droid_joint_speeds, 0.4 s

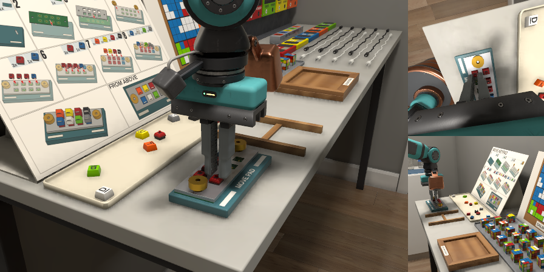R joints -57 5 107 0 68 121, 396 525 41, -1 0 -100, 90 44 -1, 9. Camera 20 819 293, 74 -54 -40, -59 -81 -1

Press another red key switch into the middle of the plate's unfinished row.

[0.04, -0.01, -0.06, 0.00, 0.05, 0.00, 0.91]
